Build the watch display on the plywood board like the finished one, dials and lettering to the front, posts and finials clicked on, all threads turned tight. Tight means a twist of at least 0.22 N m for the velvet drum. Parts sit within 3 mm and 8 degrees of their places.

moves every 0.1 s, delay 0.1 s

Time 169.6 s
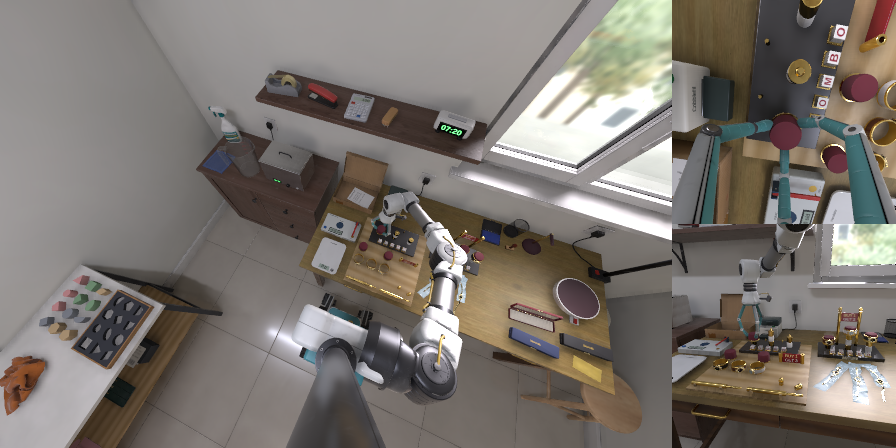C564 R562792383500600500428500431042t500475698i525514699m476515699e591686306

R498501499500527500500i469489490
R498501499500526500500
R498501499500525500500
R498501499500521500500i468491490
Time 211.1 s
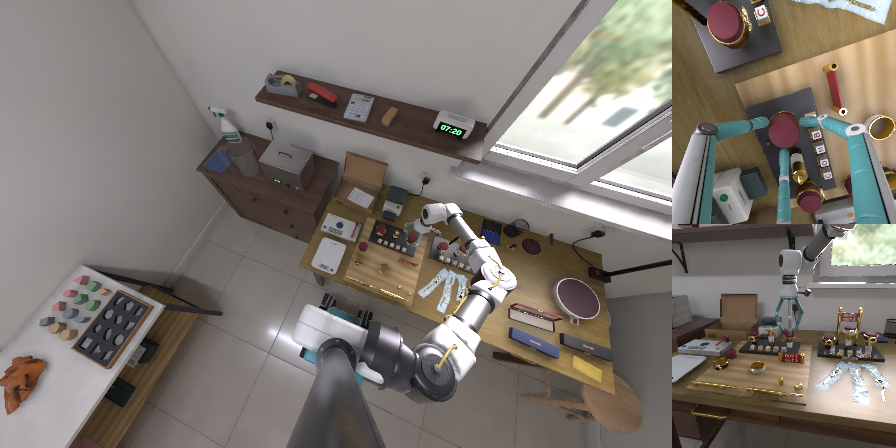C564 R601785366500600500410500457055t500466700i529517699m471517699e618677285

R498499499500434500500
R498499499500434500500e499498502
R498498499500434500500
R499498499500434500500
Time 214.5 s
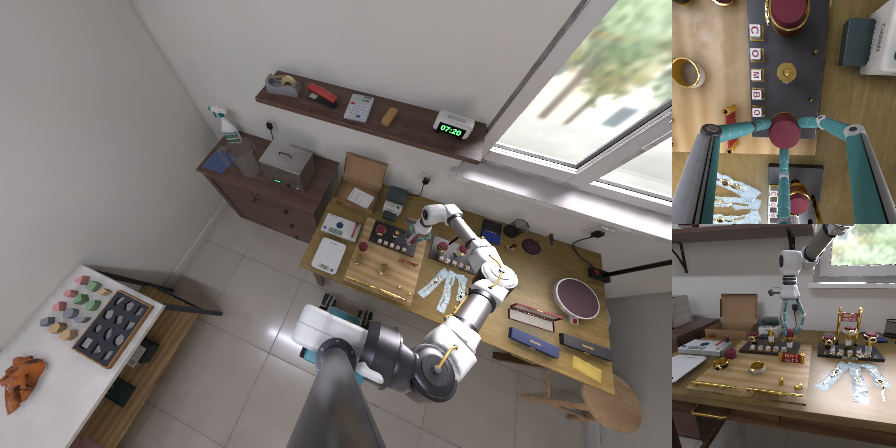C564 R601786366500600500577500563047t500471700i527515700m474515700e618676286

R498500500500530500500t500514496i482490495m517490495
R498501500500546500500t500521493i471484490m526484490
R498502500500555500500t500523493i470484490m527483489
R499502500500558500500t500522493
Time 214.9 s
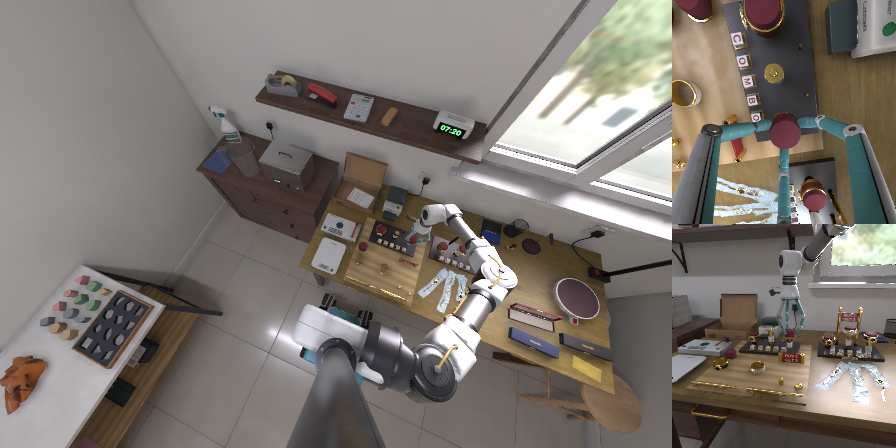C564 R601786366500600500592500540043t500474699i526514699m476514700e618676286

R499502500500559500500m528484489
R499501500500559500500
R499501499500559500500
R499501499500559500500
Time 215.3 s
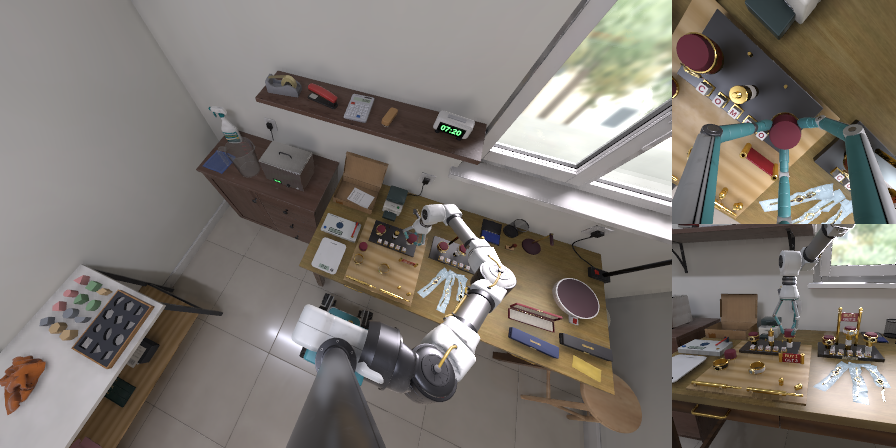C564 R601786366500600500596500473042t500474699i525514699m477514699e618677286

R499501499500559500500
R499501499500559500500
R499501499500559500500
R499501499500559500500
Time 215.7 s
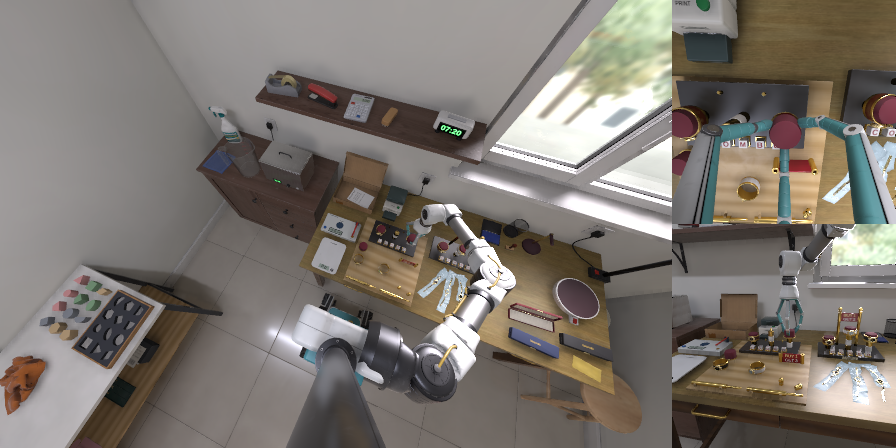C564 R601786366500600500557500418042t500474699i526514699m477514699e618678286

R499502499500559500500
R499502499500559500500
R499501499500559500500t500521494i471486490
R499501498500558500500
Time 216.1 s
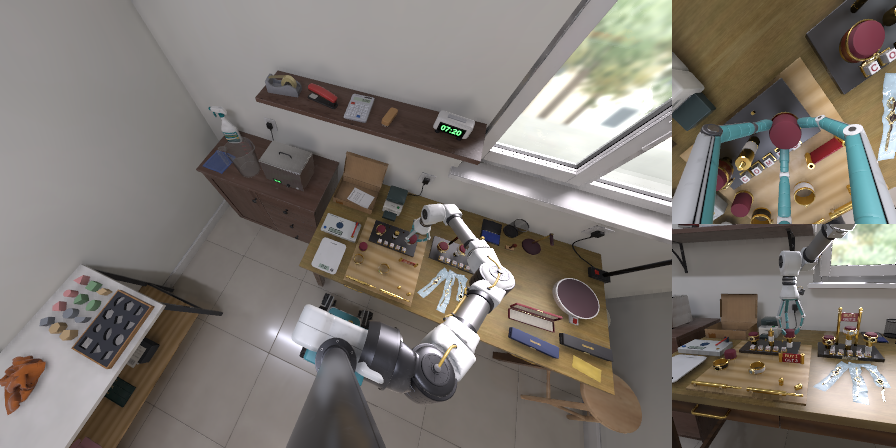C564 R601786366500600500491500400042t500474699i526514699m477514699e618678286

R499501498500558500500
R499502498500556500500
R498502498500547500500
R498501498500537500500
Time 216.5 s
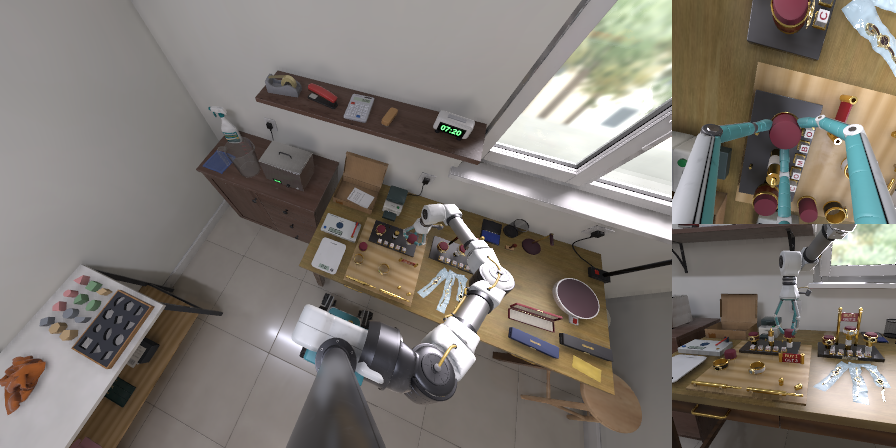C564 R602786367500600500431500428042t500474699i526514699m477514699e618679285

R498501498500530500500
R498501498500527500500i470487490m526482490
R498501498500526500500
R498502498500524500500
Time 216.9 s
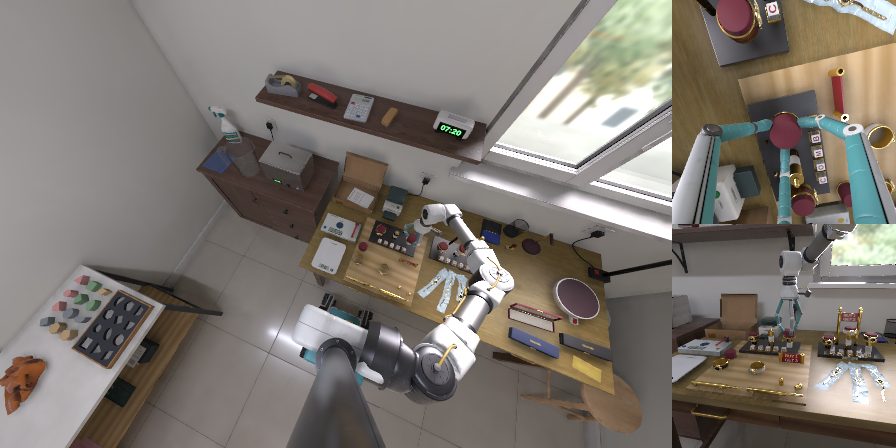C564 R602786366500600500408500461042t500474699i526514699m477515699e618680285

R498502498500519500500i469488490
R499499499500499500500
hold
hold
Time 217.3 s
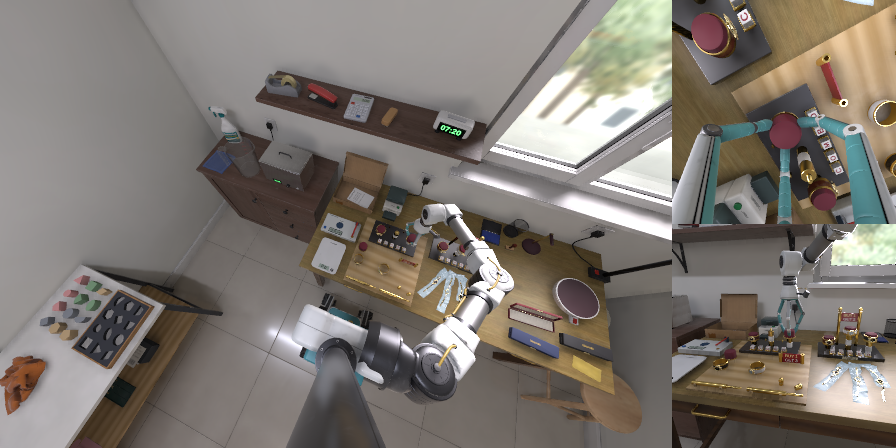C564 R602786367500600500402500480042t500474699i526514699m477515699e618680285

hold
R498499500
hold
R498499500500504500500
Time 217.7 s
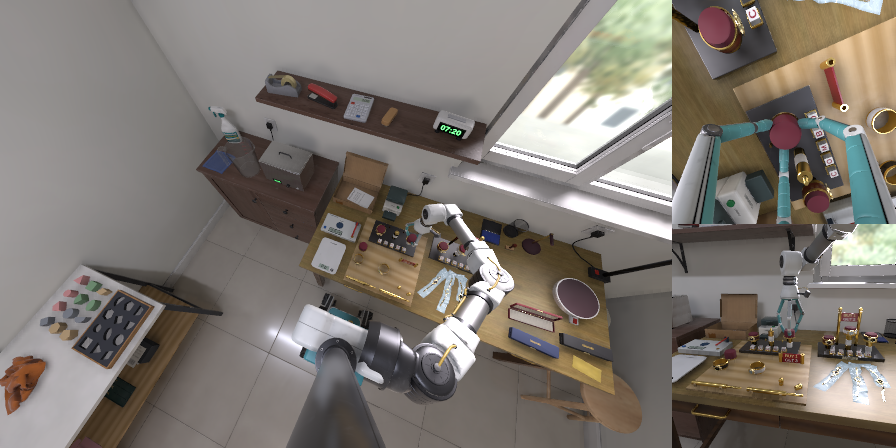C564 R602786366500600500403500474042t500474699i525515699m476514699e618680285

R498499500500509500500
R498499499500514500500
R498499499500516499500
R499499499500517499500
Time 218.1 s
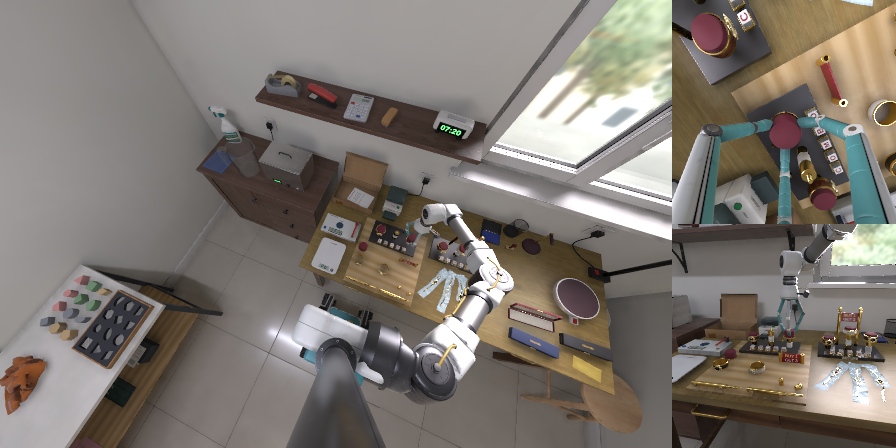C564 R602786366500600500401500484042t500474699i526514699m477515699e618680285

R499499499500517500500t501520494i468489490
R499499499501513500500
Rm524480490
hold
